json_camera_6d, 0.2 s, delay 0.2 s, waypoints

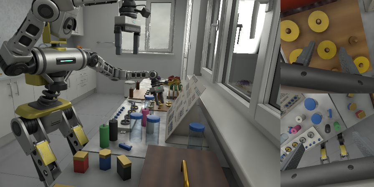R -47 -161 731, -3 97 24, -49 20 -85, 110. L 144 67 1376, 24 97 1, -63 16 -76, 55. Base. Camera 420, 3 -97 -24
{"right": {"position": [-0.047, -0.161, 0.731], "rotation": [0.874, 0.143, -0.465, -0.485, 0.196, -0.852], "gripper": 0.110}, "left": {"position": [0.144, 0.067, 1.376], "rotation": [0.742, -0.171, -0.648, -0.627, 0.164, -0.762], "gripper": 0.055}, "base": [0.000, 0.000, 0.000]}

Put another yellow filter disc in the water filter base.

{"right": {"position": [-0.047, -0.162, 0.731], "rotation": [0.874, 0.143, -0.465, -0.485, 0.196, -0.852], "gripper": 0.110}, "left": {"position": [0.144, 0.069, 1.377], "rotation": [0.739, -0.167, -0.653, -0.630, 0.171, -0.757], "gripper": 0.015}, "base": [-0.001, 0.000, 0.000]}
